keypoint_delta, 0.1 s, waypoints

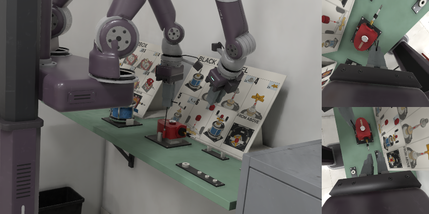R 187 320 1461, -17 79 58, 82 -22 53, 16. L 52 367 1555, -1 100 0, -48 0 -88, 2. Base. Camera 511, 2 24 97, 100 -8 0

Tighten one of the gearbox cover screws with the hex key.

R500500500 L500504499502500506497499498 B501500500
